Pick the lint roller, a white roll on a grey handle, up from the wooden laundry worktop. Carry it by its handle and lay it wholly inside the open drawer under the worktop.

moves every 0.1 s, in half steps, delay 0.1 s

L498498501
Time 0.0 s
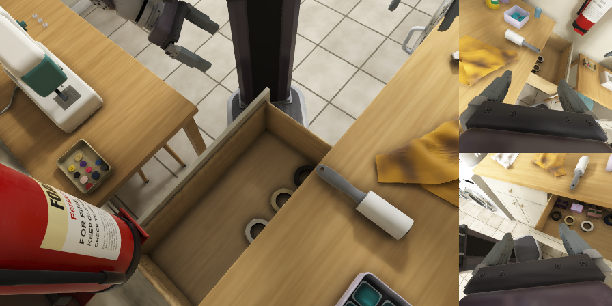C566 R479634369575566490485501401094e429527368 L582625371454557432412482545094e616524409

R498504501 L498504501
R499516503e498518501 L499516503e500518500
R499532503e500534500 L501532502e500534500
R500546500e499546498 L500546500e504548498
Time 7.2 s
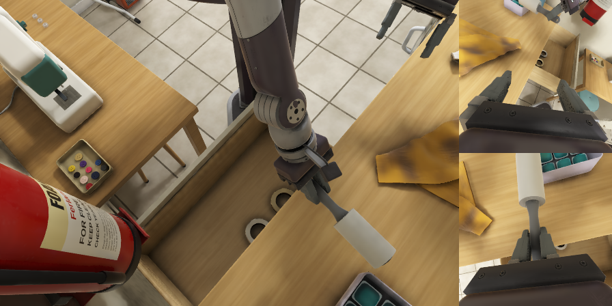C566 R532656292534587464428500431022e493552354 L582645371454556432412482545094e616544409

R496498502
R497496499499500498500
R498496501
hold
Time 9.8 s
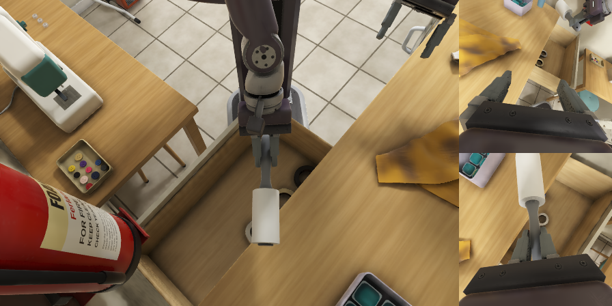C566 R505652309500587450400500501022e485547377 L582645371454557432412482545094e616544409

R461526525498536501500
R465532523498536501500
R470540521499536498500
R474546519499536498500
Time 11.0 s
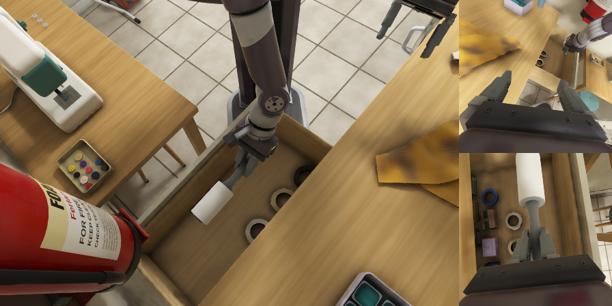C566 R492690318468587462423500564022e492580371 L582645371454557432412482545094e616544409

R502602499
R502602499
R500596500e495606512 Le502500499
R500584500
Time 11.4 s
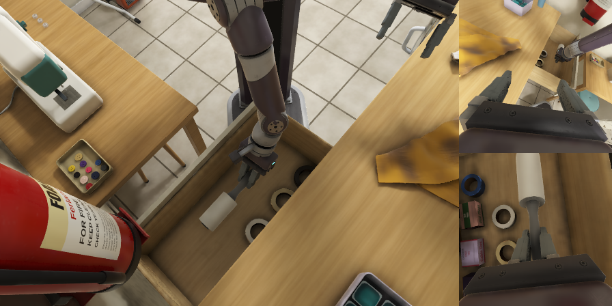C566 R492714318468587462423500564022e493602369 L582645371454557432412482545094e616544409

R500566500
R502546499
R502530499
R500518500
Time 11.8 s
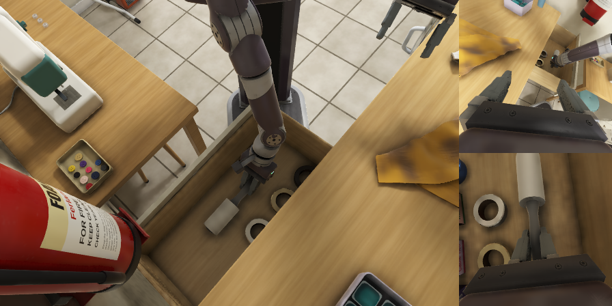C566 R491729318468587461423500564022e492619370 L582645371454557432412482545094e617544409

R501510502e505506493 Le502500499
Re506498490 Le504500498
hold
hold
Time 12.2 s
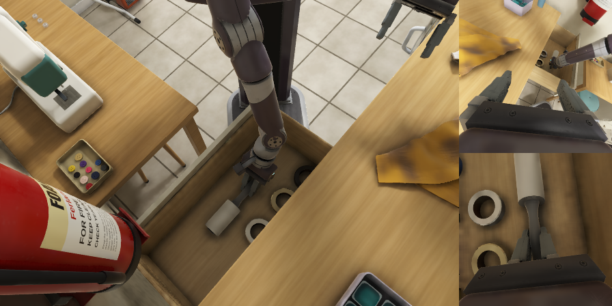C566 R492732318468586461423501563022e493621370 L582645371454557432412482545094e617544409

R498502501501500502500
R498504501503500501528
R498502501
hold
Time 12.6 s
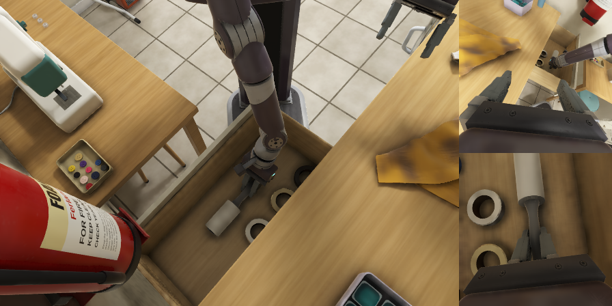C566 R492733318468586461423499563022e493622369 L582645371454557432412482545094e617544409

hold
R498494501
R499478503
R501458506
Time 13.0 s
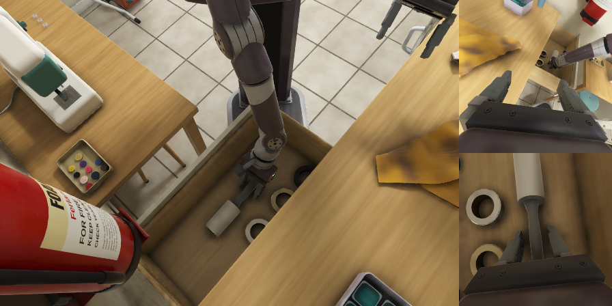C566 R492733317468587462422499563050e493621369 L582645371454557432412482545094e617544409

R506438511
R512424518
R521416532
R529412541500500500505
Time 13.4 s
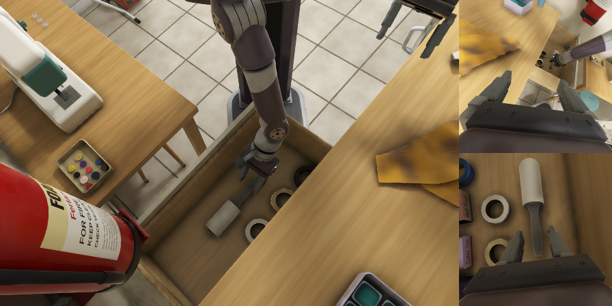C566 R494720319469587461422500563050e494608370 L582645371454556432412482545094e617544409

R534414546
R534416547500502500521
R535416549e516422539 Le499500498
R535414549501500502518
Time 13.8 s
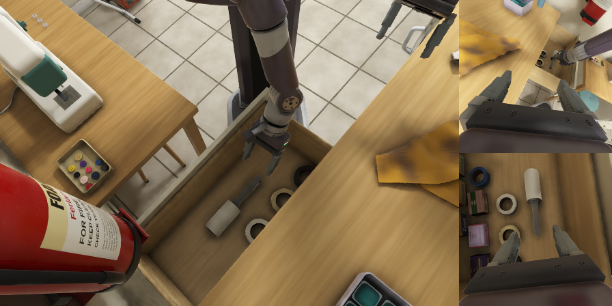C566 R501702329469586461422501563074e499589376 L582645371453556432412482545094e617544409

R535416549
R535418549
R532426542
R525440534
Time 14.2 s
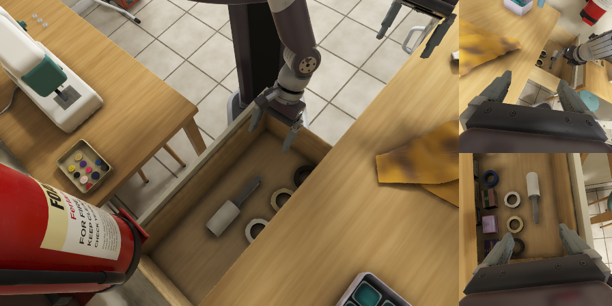C566 R509683339469586460422500563092e501573385 L582645371453556432412482545094e617544409

R513466520
hold
R498498501
hold
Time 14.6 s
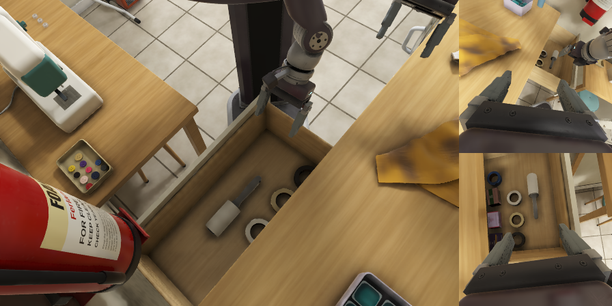C566 R513675344468586461422500563092e502566389 L582645371454556432412482545094e617544409

hold
hold
hold
hold
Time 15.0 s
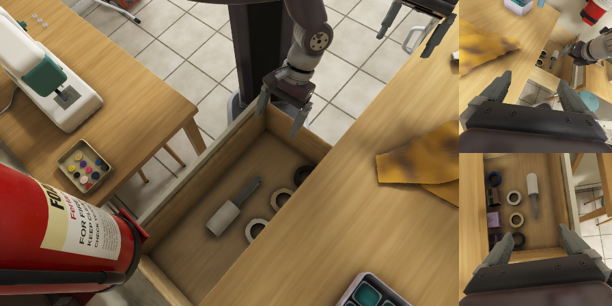C566 R513675343468586461422500563092e502566389 L582645371454557432412482545094e617544409

hold
hold
hold
hold
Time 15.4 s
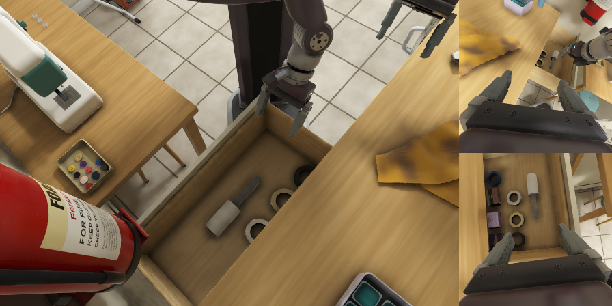C566 R513675343468586461422500563092e502566389 L582645371454557432412482545094e617544409

done
